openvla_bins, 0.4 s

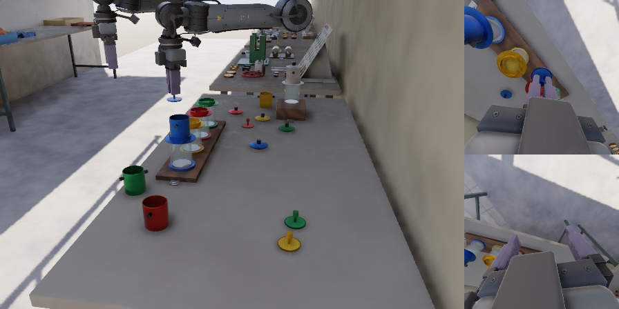R -393 -302 1232, 0 91 41, -36 -38 85, 94. L -174 -194 1131, 0 91 42, -53 -35 77, 11. Base. Camera 469, 0 -91 -41

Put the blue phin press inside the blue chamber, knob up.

128 128 128 128 128 128 255 134 130 94 128 76 105 20 128 128 128
